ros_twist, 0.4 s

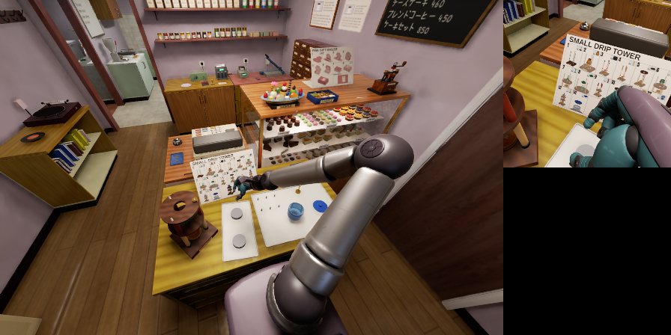R 506 52 331, -3 49 -87, 100 6 0, 21, tips 15 21 124, 15 71 125, 6 44 75, -10 40 66, -21 39 60. Base. Camera 20 128 979, 68 -22 -70, -30 -95 0

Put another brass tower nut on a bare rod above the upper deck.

twist: {linear: {x: -0.062, y: -0.203, z: -0.091}, angular: {x: -0.35, y: -0.08, z: 0.55}}
gripper: {position: 0.021}
thumb: {thumb_x: 0.000, thumb_y: 0.000, thumb_z: 0.000}
index: {index_x: 0.000, index_y: 0.000, index_z: 0.000}
middle: {middle_x: 0.000, middle_y: 0.000, middle_z: 0.000}
ring: {ring_x: 0.000, ring_y: 0.000, ring_z: 0.000}
little: {little_x: 0.000, little_y: 0.000, little_z: 0.000}
cmd_vel: {linear: {x: 0.000, y: 0.000}, angular: {z: 0.000}}
